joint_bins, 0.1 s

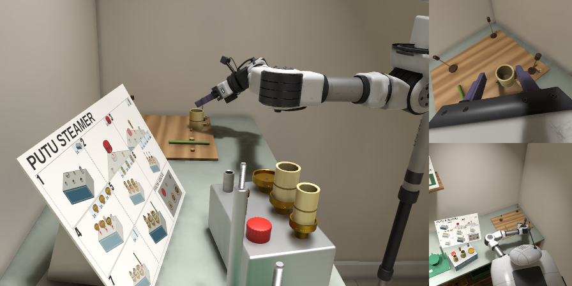R joints -31 92 95 116 146 73 -84, 812 -240 116, 80 -18 -57, -22 -98 0, 65. Torso joints 604. Camera 585 1030 473, 13 -92 -37, -99 -16 6

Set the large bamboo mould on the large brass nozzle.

129 127 129 127 129 128 128 150 128
